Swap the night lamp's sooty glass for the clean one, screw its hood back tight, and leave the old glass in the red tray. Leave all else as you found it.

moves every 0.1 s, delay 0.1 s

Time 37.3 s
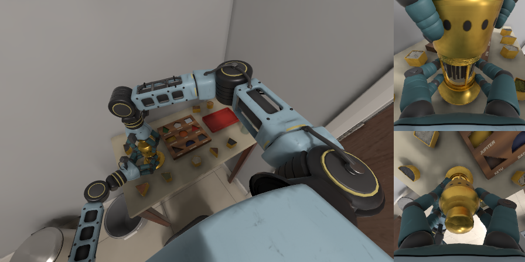C551 R449614323500600500599500488053t519466630i519535631m481534631r481466631e525549331 L448635322557527578581500441044t518530630i519470630m481462631r481538631e433619204 E467550

R507472496500504500500i501457483m501458484r501542484 Lt500503500i500497500m500497500r500503500
R515471493500508500500i501457483m501458484r501542484e514485503 Lt500505500i500496500m500495500r500504500
R527482490500514500500i501457482m501458483r501542483e522486505 Lt500511500i500489500m500493500r500508500
R536495487500518500500i502457482m502458483r502542483 Lt500509500r500505500
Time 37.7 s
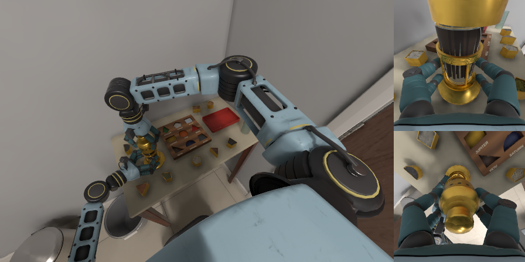C551 R452606322500600500599500484053t519466630i519535631m481534631r481466631e528545332 L448635322557527578581500441051t518534631i519467631m481459631r481541631e433619204 E467550

R541505485500521499500i502457483m502458484r502542484 Lt500505500i500493500m500500501r500499500
R543508484500522499500i502457483m502458484r502542484 Li500498500m500503500
R543509483500522499500i502457482m502458483r502542483
R543510483499522500500i502457482m502458483r502542483
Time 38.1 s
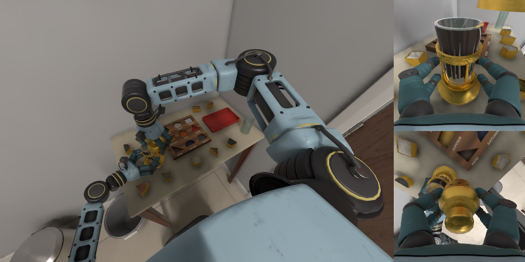C551 R464606318499600500592501461053t519466630i519535631m481534631r481466631e539544334 L448635322557527578581500441068t518542631i519458631m481456631r481544631e433619204 E467550

R543514483499522500500i502457482m502458483r502542483 Lm500501500
R541519484499521499500i502457483m502458484r502542484
R533531487500517499500i502457483m502458484r502542484
R522542491500512499500i502457482m502458483r502542483e511514500
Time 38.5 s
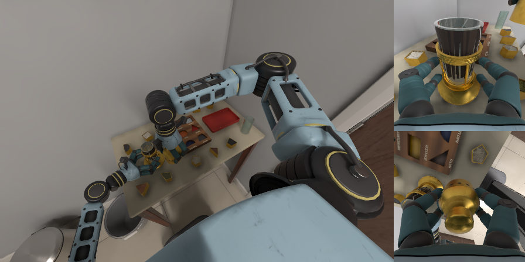C551 R479611313499600500579501439053t519466630i519535631m481534631r481466631e552546335 L448635322557527578581500441068t518542631i519458631m481457631r481543631e433619204 E467550

R512550494i502457482m502458483r502542483
R505550497i502457482m502458483r502542483
R502545498i502457483m502458484r502542484
R501537499i502457483m502458484r502542484
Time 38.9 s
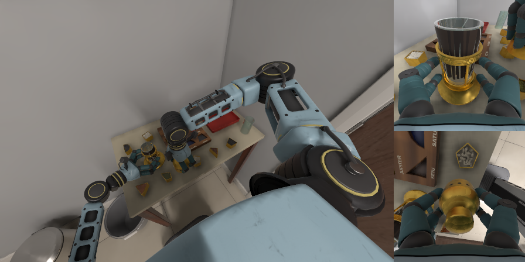C551 R485627310500600500572500431053t519466630i519535631m481534631r481466631e554552335 L448636322557527578581500441068t518542631i519458631m481458631r481543631e433619204 E467550

R500528499i502457482m502458483r502542483
R500520499500501500500i502457482m502458483r502542483
R500512498i502457482m502458483r502542483
Ri502457482m502458483r502542483
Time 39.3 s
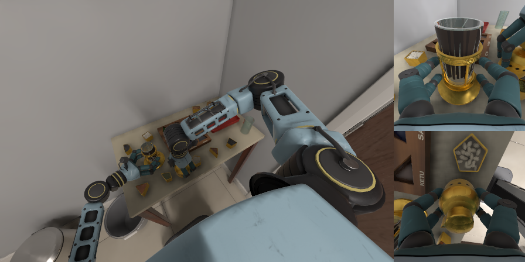C551 R485639310500600500572500430053t519466630i519535631m481534631r481466631e552558335 L448635322557527578581500441068t518542631i519458631m481458631r481543631e433619204 E467550

Ri502458483m502458483r502542483
Ri502458483m502458483r502542483
Ri502457483m502458484r502542484
Rt499521496i502466490m502467490r502533490
R501501500500501500500t500507499i501488498m501488498r501512498
Rt500499500i500501500m500501500r500499500
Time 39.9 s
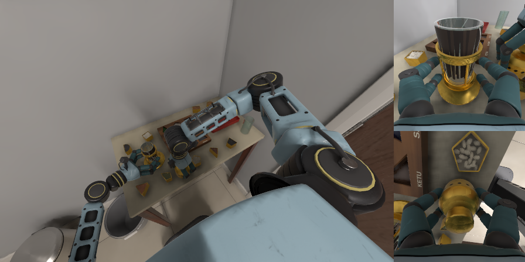C551 R485640310500600500571500430054t519465630i519535631m481534631r481465631e552558335 L448636322557527578581500441068t518542631i519458631m481458631r481543631e433619204 E467550

Rt500497500i500503500m500503500r500497500
R500500499500499500500t500495500i500505500m500505500r500495500
R500491499t500494500i500506500m500507500r500493500
R500479499r500495500
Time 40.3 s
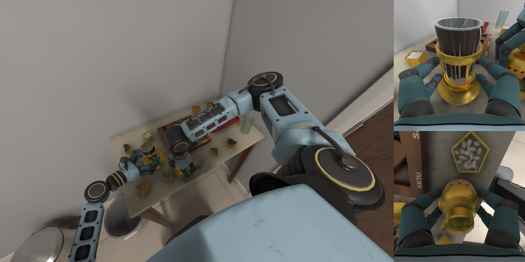C551 R485640310500600500571500430062t519461630i519539631m481538631r481461631e552558335 L448636322557527578581500441068t518542631i519458631m481458631r481543631e433619204 E467550

R501463499i500502500m500503500
R499451499t499505501i500496500m500496500r500504500
R495444501i500493500m500493500r500507500e503472500
R487443504i500496500m500495500r500505500
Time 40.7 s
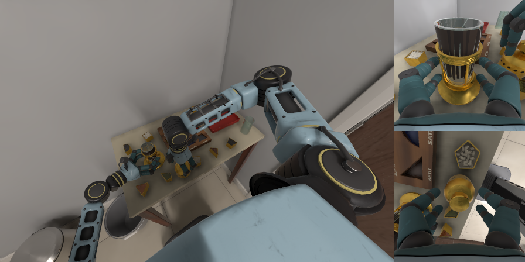C551 R485627310500600500571500430064t519460631i519540631m481540631r481460631e554554335 L448636322557527578581500441068t518542631i519458631m481458631r481543631e433619204 E467550

R472453509t500505500i500493500m500493500r500507500
R457465515t501500500i500499500m500499500r500500501
R446477518500501500500t500499500i500501500m500501500r500499500
R441483520i500502500
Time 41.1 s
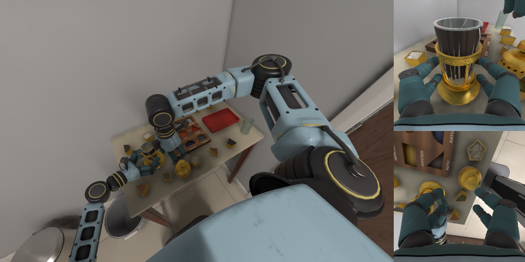C551 R474612315500600500571500430055t519464631i519535631m481535631r481464631e549547335 L448636322557527578581500441068t518542631i519458631m481458631r481543631e433619204 E467550

R441487520
R445491519501501501500
R458506514501501501500e461503490
R473521509
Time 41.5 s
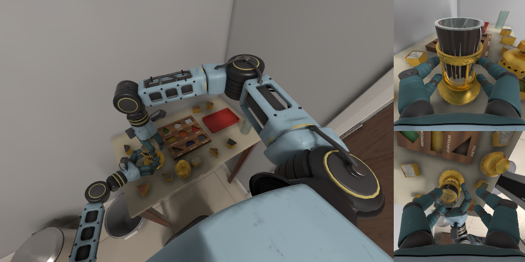C551 R454608321501600499571499429058t518463631i519537631m481537631r481463631e531546333 L448636322557527578581500441068t518542631i519458631m481458631r481543631e433619204 E467550

R488529504
R496528502
R500519500
R501509500
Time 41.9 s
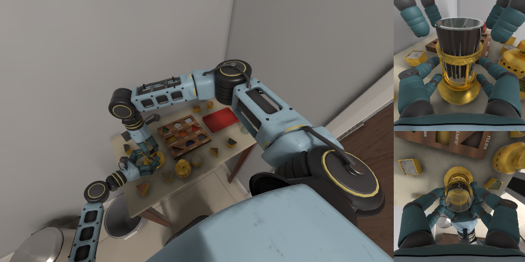C551 R449616323500600500570500429058t518463631i519537631m481537631r481463631e524548331 L448635322557527578581500441068t518542631i519458631m481458631r481543631e433619204 E467550

hold
Rt500506500i500494500m500494500r500506500
Rt500512500i500488500m500488500r500512500
Rt500512500i500488500m500488500r500512500
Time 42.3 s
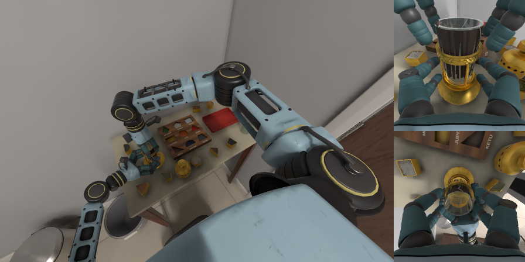C551 R449618323500600500570500429052t518466631i519534631m481534631r481466631e524550331 L448635322557527578581500441068t518542631i519458631m481458631r481543631e433619204 E467550

Rt500502500i500498500m500498500r500502500
Rt500505498i500493498m500493498r500508498
Rt500509497i500487496m500487496r500513496
Rt500512497i500482495m500482495r500518495
